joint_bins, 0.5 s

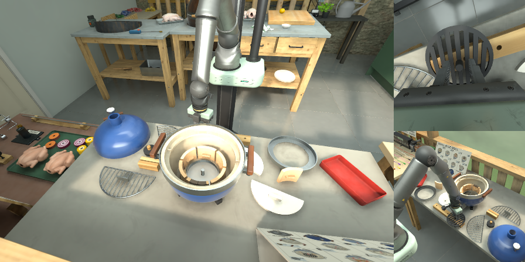R joints 6 44 -2 118 4 19 3, 476 -61 49, 0 0 -100, 25 97 0, 36. Torso joints 582. Base. Camera 1109 106 644, -70 -21 -68, -25 97 -4

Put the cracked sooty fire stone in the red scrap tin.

125 95 126 127 123 162 126 84 128 128 128 128
